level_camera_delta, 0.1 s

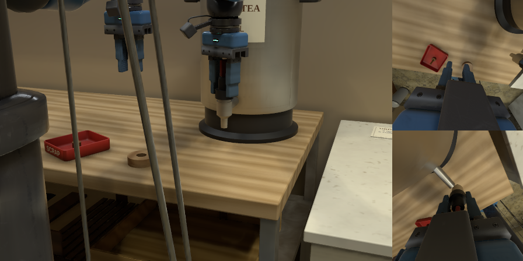R 59 210 981, 0 100 0, 64 0 -77, 39. L -150 167 1036, 0 100 0, 93 0 -37, 28. Base. Camera 357, 0 30 96, 100 1 0

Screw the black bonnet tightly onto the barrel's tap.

R500502500500551500490 L500500501 B500500500
